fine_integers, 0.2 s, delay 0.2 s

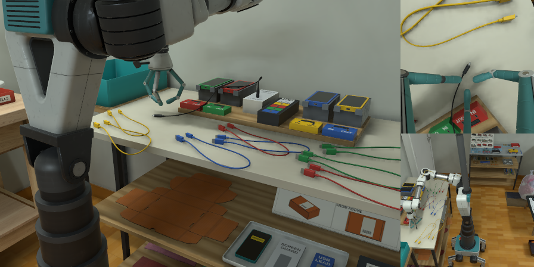R 521 124 26, 0 0 -100, 92 40 0, 28, tips 0 -20 167, 18 10 167, -17 10 167. Base. Camera -412 -649 403, 78 51 -36, 55 -84 0
52140,12420,2588,17162,26273,-29,2770,0,-2030,16736,1779,1010,16705,-1737,991,16736,0,0,0

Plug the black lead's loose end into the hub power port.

51152,13040,101,17155,26280,-17,2797,0,-2045,16778,1779,1000,16707,-1776,1014,16784,5,-3,0
